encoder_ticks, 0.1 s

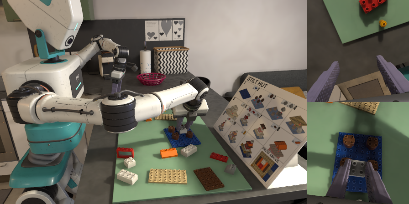R joints 94 31 -95 68 -58 71 -59, 575 -80 976, -2 54 -84, 100 2 0, 30. L joints 129 59 -115 131 -60 91 -126, 275 242 1007, -20 4 -98, -21 -98 0, 79. Torso joints 355. Base. Camera 353 -867 1415, 11 92 -37, 99 -13 -2
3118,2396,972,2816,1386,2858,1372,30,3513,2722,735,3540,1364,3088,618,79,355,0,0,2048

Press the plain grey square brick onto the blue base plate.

3099,2394,958,2749,1403,2887,1270,0,3512,2722,735,3540,1363,3088,618,79,356,0,0,2048
